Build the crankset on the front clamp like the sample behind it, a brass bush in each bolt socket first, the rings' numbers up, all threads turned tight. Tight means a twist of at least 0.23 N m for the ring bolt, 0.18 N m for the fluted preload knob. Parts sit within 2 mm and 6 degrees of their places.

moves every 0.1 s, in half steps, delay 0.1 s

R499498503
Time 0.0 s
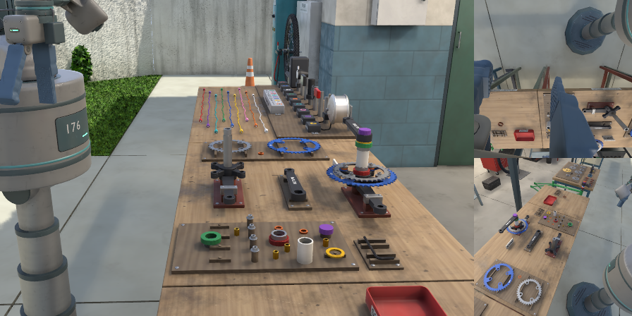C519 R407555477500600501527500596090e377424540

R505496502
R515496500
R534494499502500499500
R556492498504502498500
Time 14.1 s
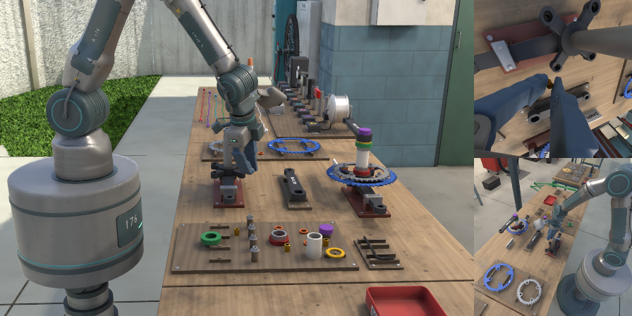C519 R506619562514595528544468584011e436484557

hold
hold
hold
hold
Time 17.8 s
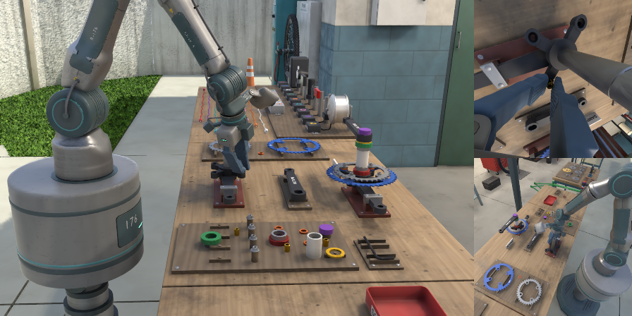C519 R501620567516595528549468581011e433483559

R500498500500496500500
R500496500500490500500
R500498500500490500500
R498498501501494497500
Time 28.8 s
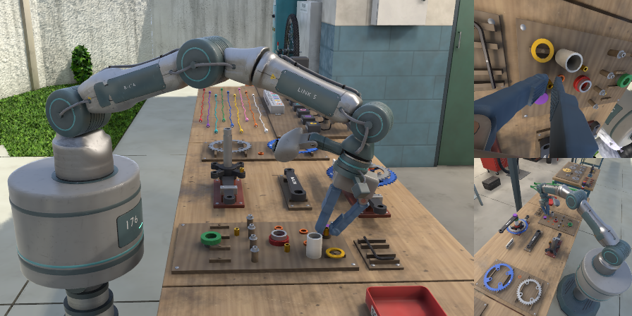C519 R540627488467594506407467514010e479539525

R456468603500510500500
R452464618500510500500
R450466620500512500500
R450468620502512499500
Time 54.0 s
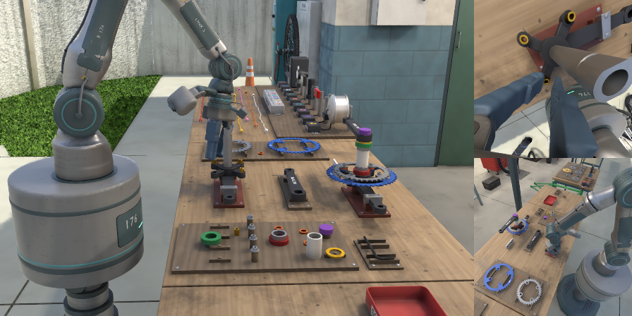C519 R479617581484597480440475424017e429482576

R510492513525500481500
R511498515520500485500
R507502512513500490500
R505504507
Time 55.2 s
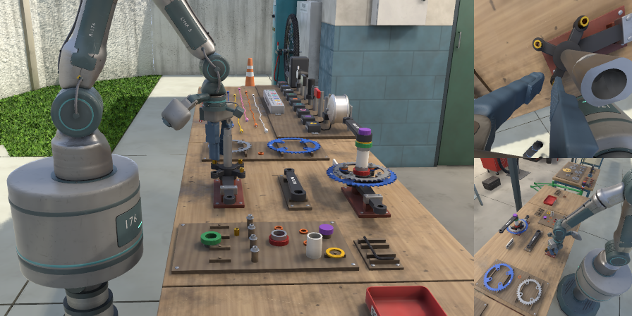C519 R482618584500600500438500421017e423479572

R496536500
hold
hold
hold
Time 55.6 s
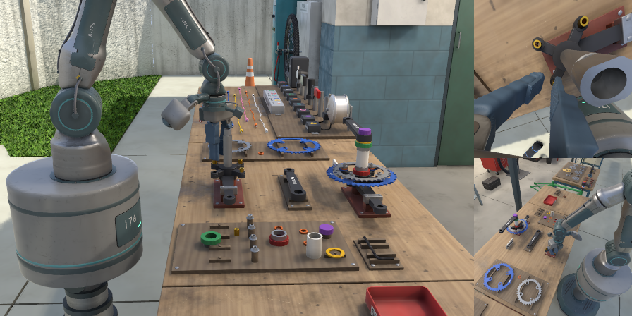C519 R482618584500600500438500421017e424479572

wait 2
R497524499
R497514499
R497504499
R497492499
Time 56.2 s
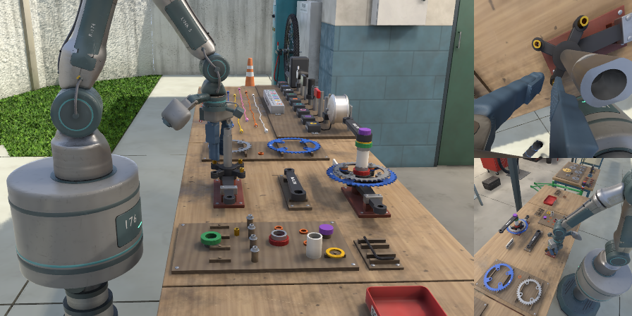C519 R482618584500600500438500421017e424479572

R497478499
R496460500
R496432500
R497408497500504500500
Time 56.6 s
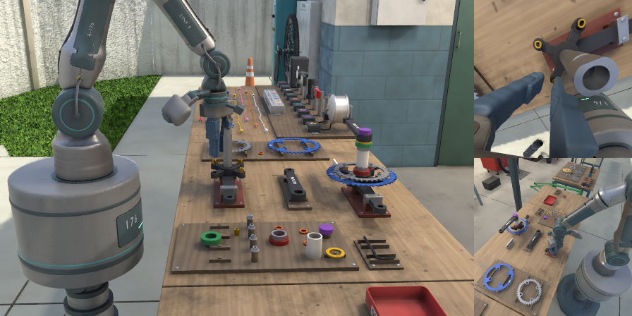C519 R482614584499600500438499421017e420478571

R500390485500518500500
R503390471499538503507
R507418449498566505500
R509458433496588506500
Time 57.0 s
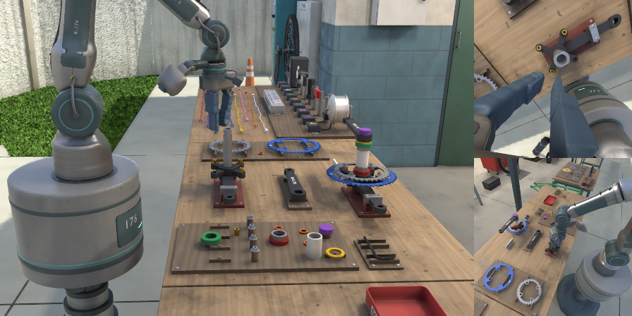C519 R482593581499600500428499430017e405475568

R510494426495596509500
R509514427498598510500
R509526429499598509500
R509532429499598509500
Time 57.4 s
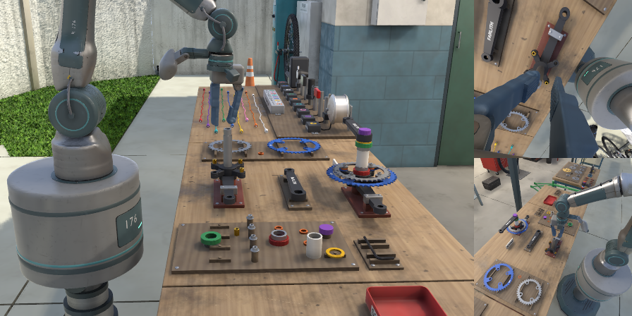C519 R485590567493600500401493490024e408476566

R509534429501598508500
R511534428502598506500
R511534428502596506500
R510534431504596505500
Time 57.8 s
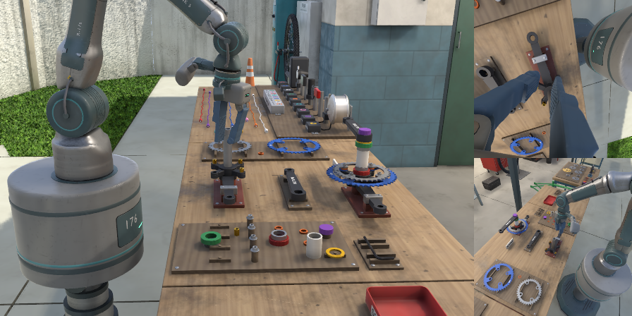C519 R487597552489599508420487559024e417478562

R512534430506596504500
R514532429507596501500
R514532429506598500500
R514534429506598500500
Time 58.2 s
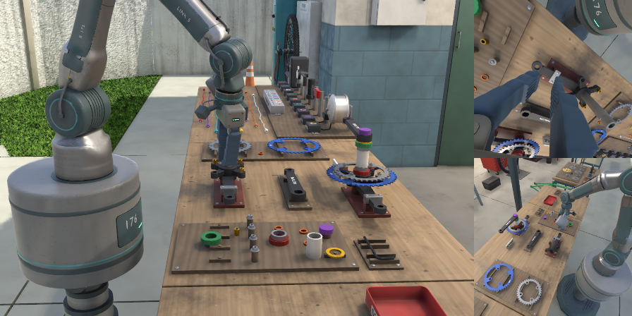C519 R490605537495598519479481596024e425480553

R513534427506596498500
R515534427505596496500
R515532427504598494500
R515532427504598494500
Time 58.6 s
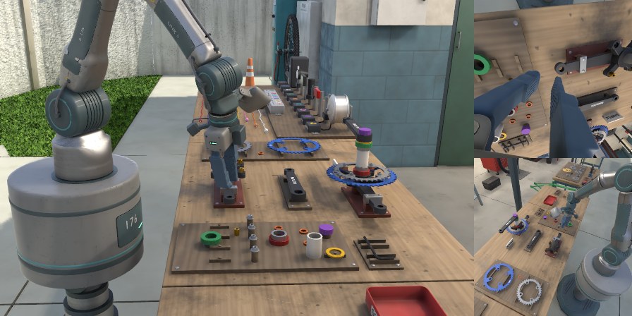C519 R493612521511597522547476585024e428483544

R515532427503594492500
R515532431501590491500
R510530440499580492500
R508528451498564494500
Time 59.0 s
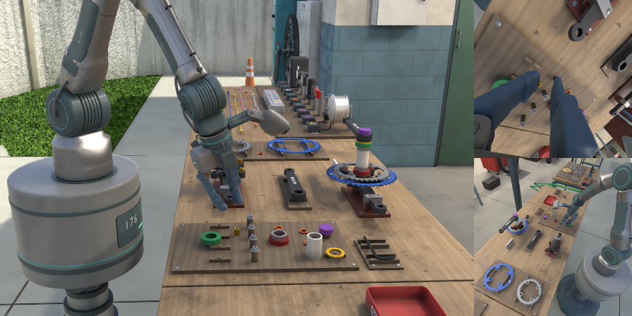C519 R496620505527596512589471534024e429486537

R506526472498540496500
R502524488497518499500
R499514498497506499500
R499504503
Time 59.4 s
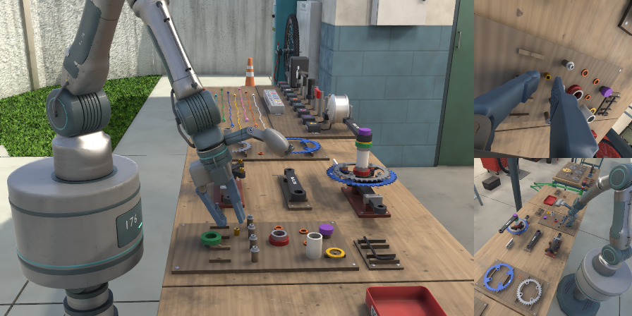C519 R497625498532595502595468503024e432488534

hold
hold
hold
hold
R500498504
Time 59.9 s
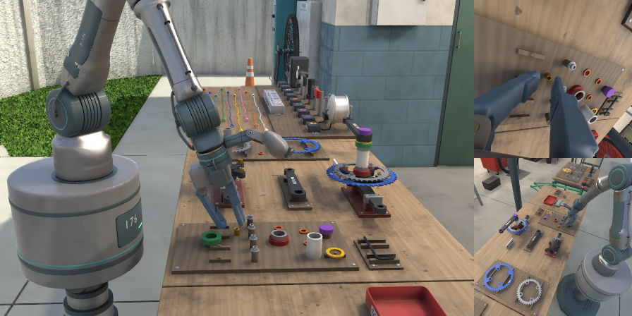C519 R497627498532595501595468503024e433488534

hold
R500498504
hold
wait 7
R500504506500500500494
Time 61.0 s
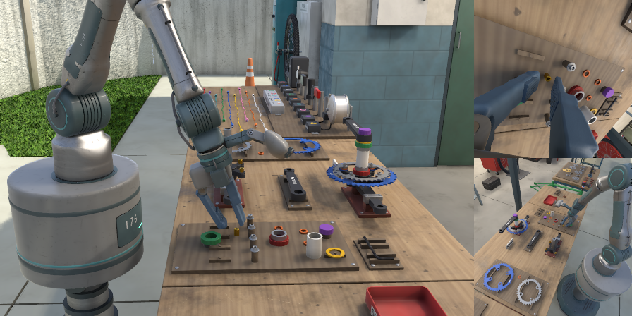C519 R497627498532595501595468503024e433488534

R500512511
R502522516
R504524516
R502520510
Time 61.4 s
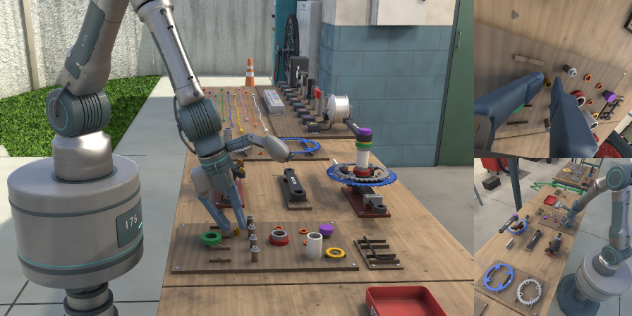C519 R498630500532595501595468503018e435489533

R500512504
R499504503
hold
hold
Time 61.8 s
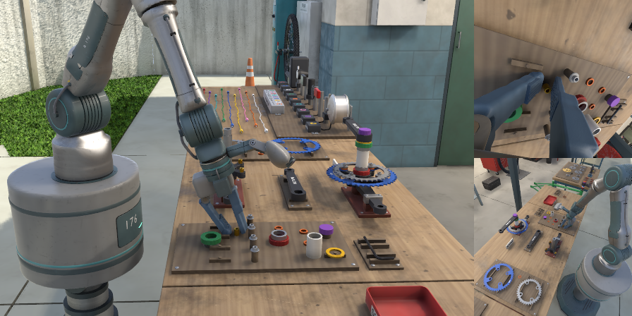C519 R498633501532595501595468503018e437491532

R498498501500500500489
hold
hold
hold
hold
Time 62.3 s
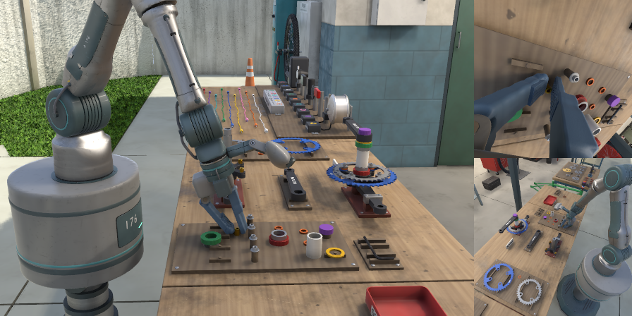C519 R498633501532595501595468503011e437491532

hold
R497486503
R494472502
R496456502
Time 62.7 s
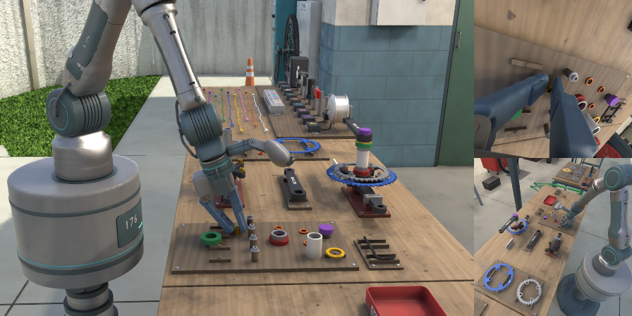C519 R498632501532595501595468503010e437491532

R496450506500498500500
R495462524500484500500
R490480550500466500500
R484490582500442500500
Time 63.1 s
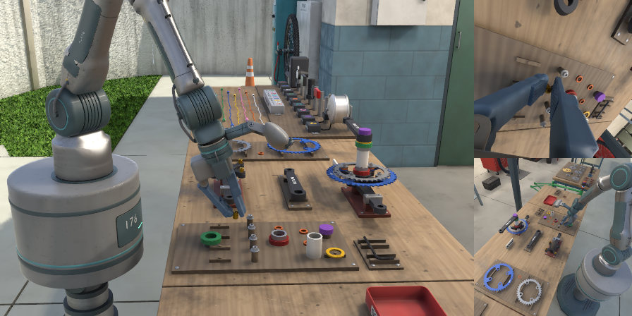C519 R497624504532595503594468510010e431486537

R479488611500422500500
R474488626502410499500
R473488628503406501500
R471488629503406501500
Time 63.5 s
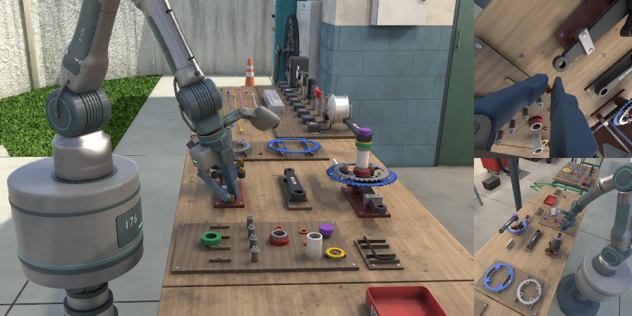C519 R493622527525595519574468560010e429484543

R471486627503406501500
R470486625503408501500
R470488616503414501500
R474490600503426501500
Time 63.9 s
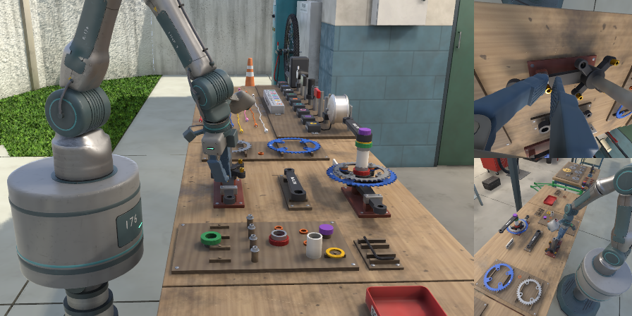C519 R488619553507595530520469593010e429482552

R478490578503440501500
R486492554503458501500
R490496534503474501500
R496498517
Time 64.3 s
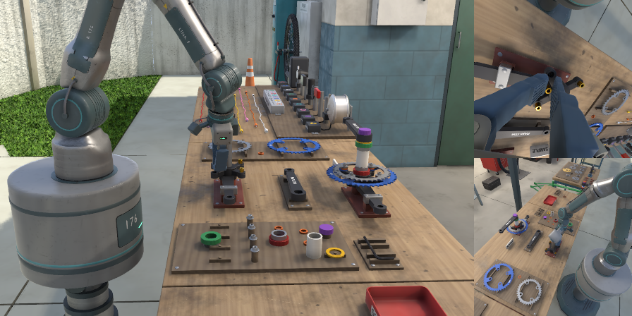C519 R484618567494595531484468593010e430482559

hold
R497496499500500500500
R497498499
hold
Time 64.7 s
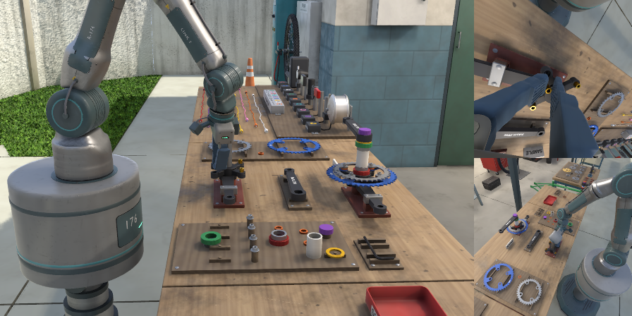C519 R484618568493595532481468593010e430482559

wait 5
R496498500
R491498499503500501500
R488498496504500500500
R488500496504500500500
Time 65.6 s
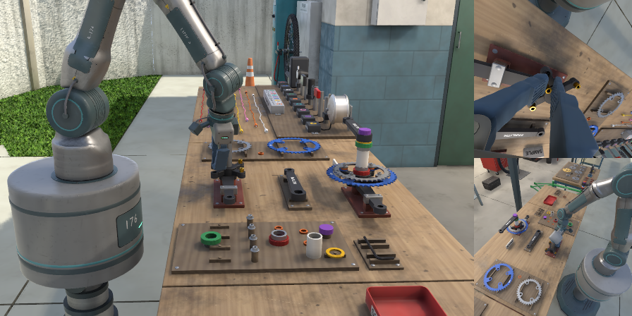C519 R484618569493594532481467592010e430482559

R488500496504500500500
R486500497
R486500497504500500500
R488500496
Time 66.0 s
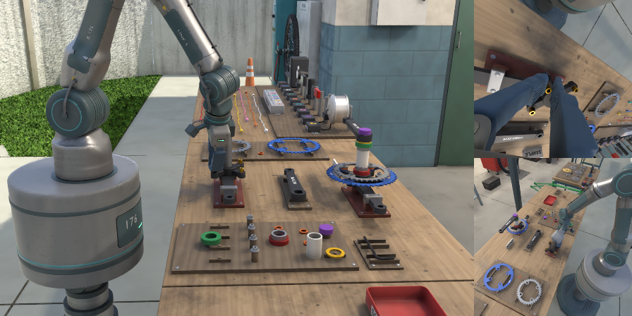C519 R481618568492593535481464591010e430482558

R490502498503500501500
R491504499503498501500
R494504500502494499500
R496502500500490500500
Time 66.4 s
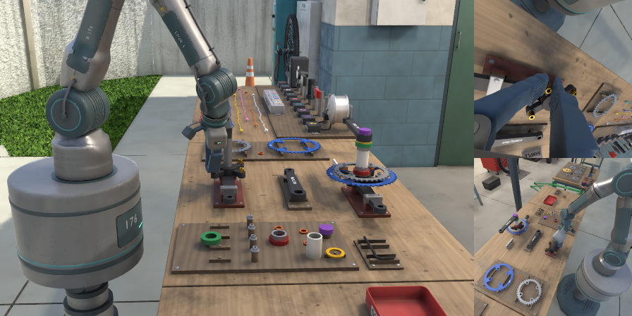C519 R479619567492592537481462590010e430482557

R498500501500490500500
R498498501500494500500
R496498500500500500500
R496498500500506500500
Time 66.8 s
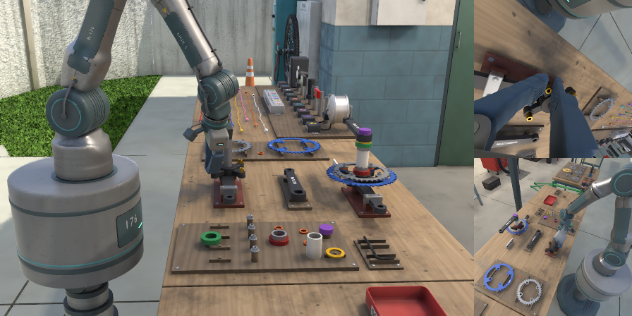C519 R479620567490592537476461589010e431482557

R498498501500512500500
R500498500500516500500
R500498500500514500500
R500500500500512500500
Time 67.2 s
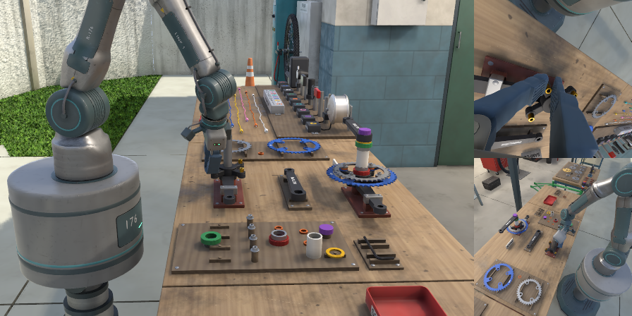C519 R479620567492592538482461591010e430482557

R500500500500506500500
R500500500499498498500
R500498500499492498500
R498498501500488500500
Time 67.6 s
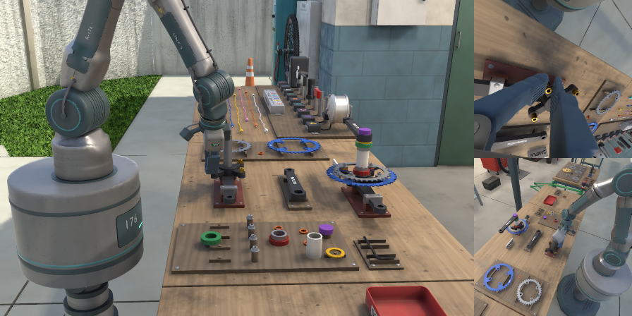C519 R479620567494592538486462591010e430482557

hold
R498500501
R498502501
R498504501
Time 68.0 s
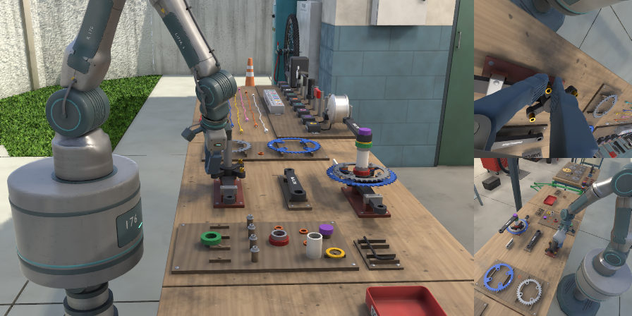C519 R479620567492592538481461590010e431482557

R498506501
R498508501
R498510501
R498510501
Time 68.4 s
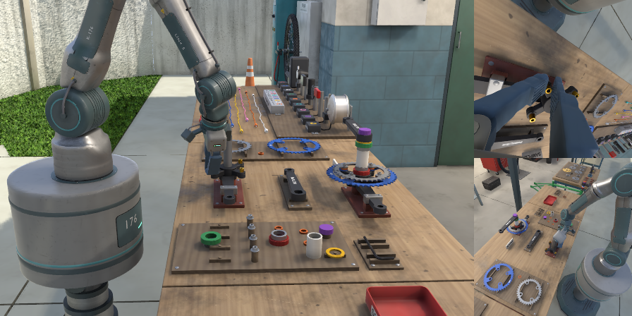C519 R479620567492592538481461590010e431482556

hold
R498498501
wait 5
R498498501500500500510
R498498501500500500507
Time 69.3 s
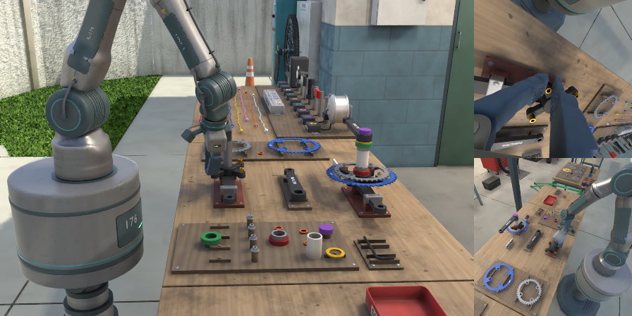C519 R479620567492592538481462590010e431482556

hold
hold
R498498501
R497498503
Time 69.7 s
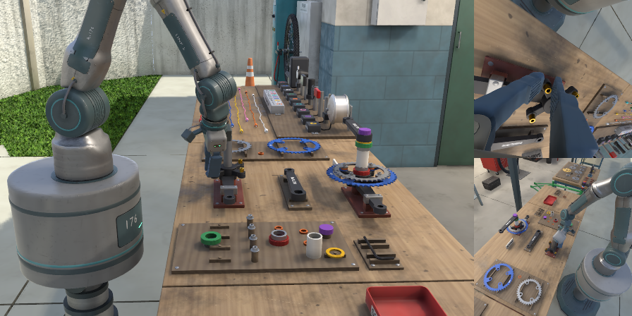C519 R479620567492592538481461590017e431482556

R497492503497500499500
R497482503490500498500
R496474502481500495500
R496476502472500494500
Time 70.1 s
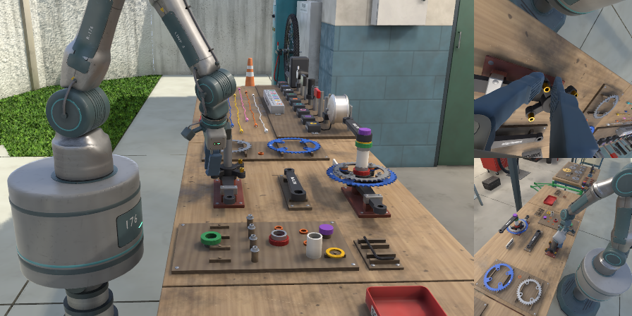C519 R479619568492593535481464591017e429481558

R500482496465500493500
R510490487462500492500
R515494483466500492500
R516500482476500495500
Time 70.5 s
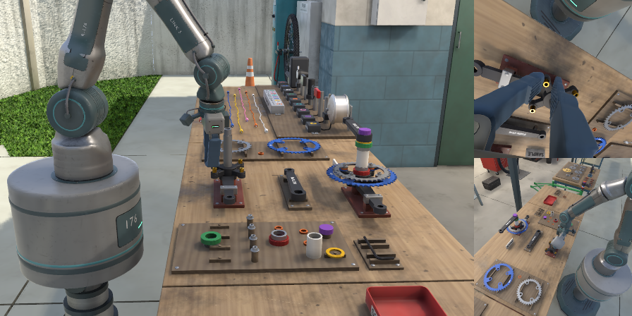C519 R480616566497599511480488597017e420478564

R512502486486500497500
R504506494
R498506501
R496506502
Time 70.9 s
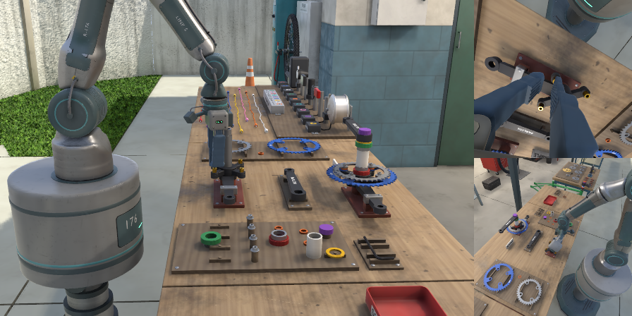C519 R483616564499600499480501598017e422479566

R496508500
R497512499
R497514499
R497522499
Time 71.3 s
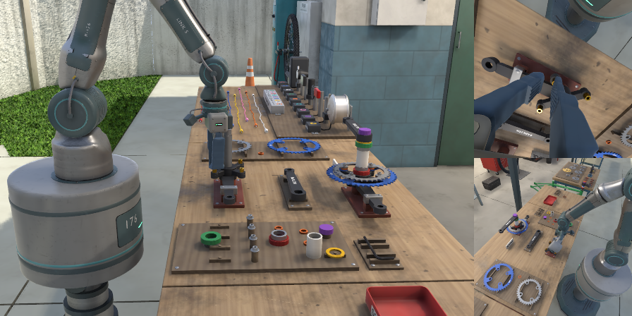C519 R482618564499600499480500598017e423479566

R497528499
R497534499
R497536499
hold
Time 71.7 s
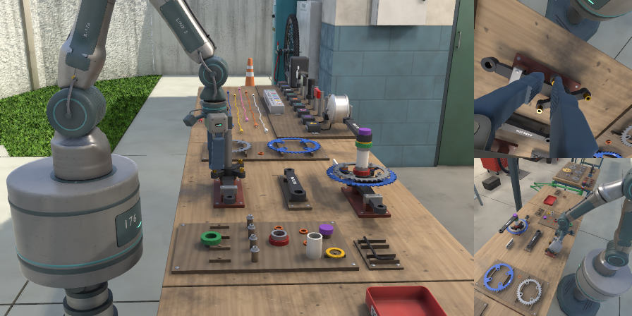C519 R482618564500600500479500598017e424479566

hold
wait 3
R497526499
R497514499
R497504499
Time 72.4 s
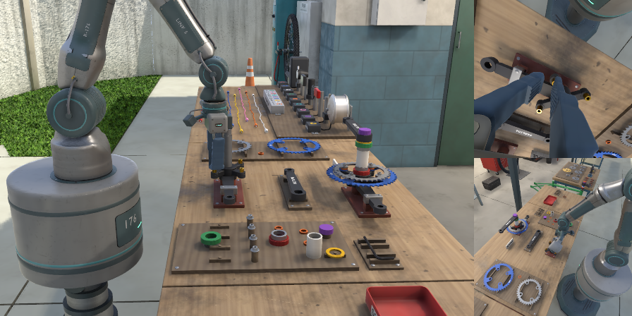C519 R482618564499600500479500598017e423479566

R497492499
R497478499
R498462501
R496436502
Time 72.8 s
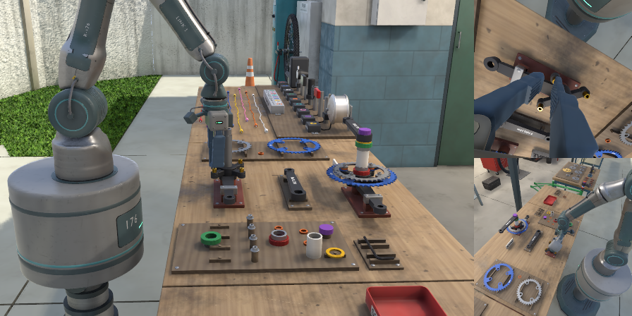C519 R482616564499600500480500598017e421479566

R498412501
R505392507
R515386520500500500512
R536398546500502500500
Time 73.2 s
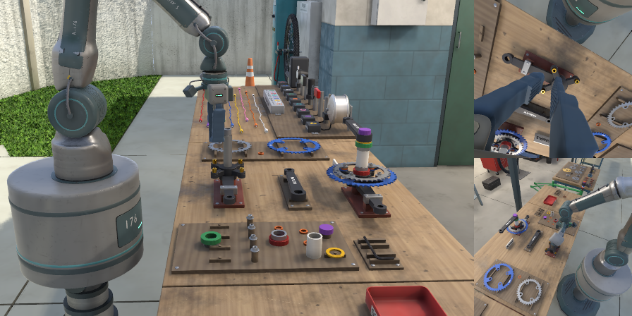C519 R483600565500600499480500598017e408476566

R555424570500504500500
R571460587498506501500
R578490598501506502500
R581508601500506500500
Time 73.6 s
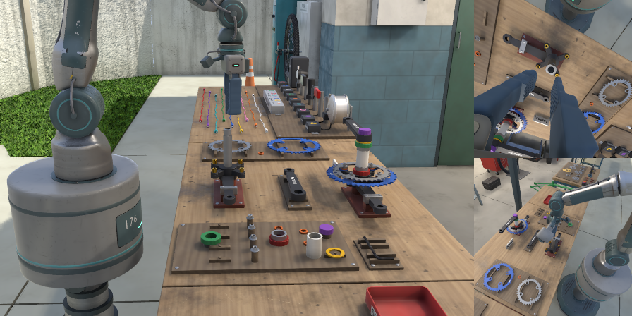C519 R496583580500600498483502598029e409476568

R580516599500506500500
R578524598502506499500
R578532598501506497500
R577540596501506497500
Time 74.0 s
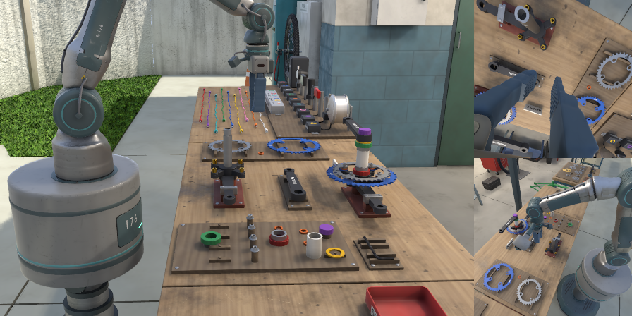C519 R513587600499600498487502599029e428481576

R576546594501506497500
R574552590502506499500
R572554589502506499500
R572558589501506497500
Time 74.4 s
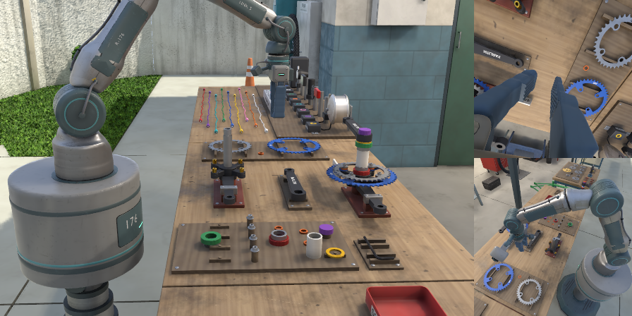C519 R530597619498600497492503600029e447492587

R569560588501506497500
R564572580501504497500
R553582565501504497500
R533582543
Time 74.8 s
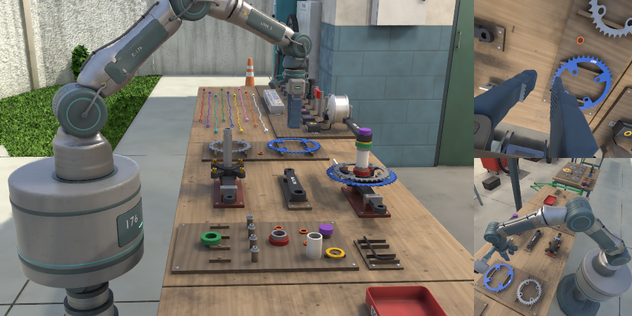C519 R544611637499600496496504600029e463509599

R518574523
R506556508
R501538502
R497518499
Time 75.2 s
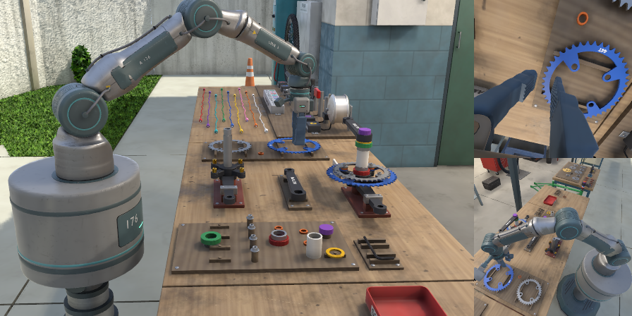C519 R548624641499600496496504600029e470521604

hold
R497498499
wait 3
R497498497
R496498495
